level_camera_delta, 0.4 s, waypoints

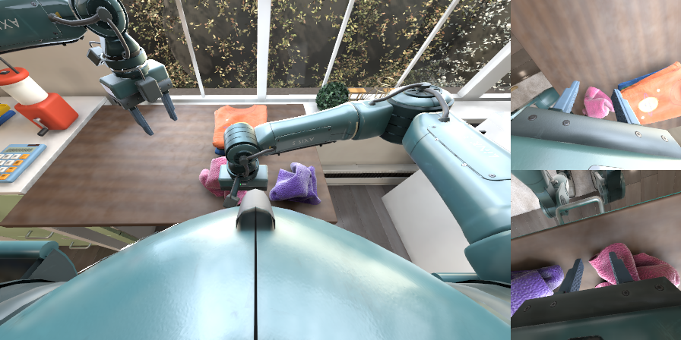R -28 438 220, -1 100 -1, -100 -1 1, 48. L -236 275 343, 0 100 -1, 61 1 79, 60. Base. Head 0 54. Camera 1239, 0 81 58, 100 0 0

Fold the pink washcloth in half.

R498506501500500500500 L500500500 B500500500
